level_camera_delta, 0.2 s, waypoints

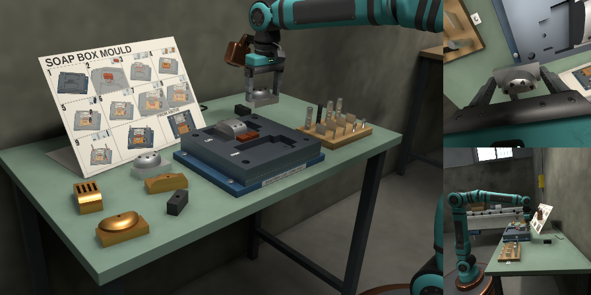R 133 388 1210, 1 100 1, -82 1 -57, 92. Camera 1332, 1 42 91, 100 -3 0

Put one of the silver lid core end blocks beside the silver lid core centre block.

R480480460499440500490
